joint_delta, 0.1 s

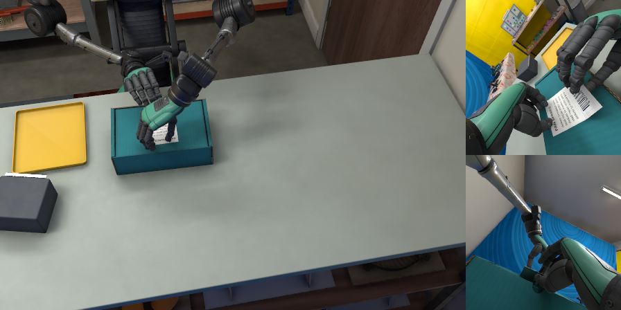R joints 10 17 -47 103 70 40 -60, 502 30 913, 93 26 -25, 26 -1 96, 21, tips 15 26 125, 21 62 125, 4 62 125, -12 63 122, -27 64 109. L joints 60 10 -33 67 62 -81 -60, 601 24 897, 18 -3 -98, -6 100 -4, 25, tips 15 -27 125, 22 -68 125, 4 -67 125, -13 -68 122, -27 -70 109. Torso joints 239. Base. Camera 1354 64 1885, -56 11 -82, 18 98 1

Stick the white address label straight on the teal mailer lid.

R486505497515495505495486t500505500i500500500m500500500r500500500l500500500 L496501501497501503496505t501505501i500500500m500500500r500499500l500500500 B500500500
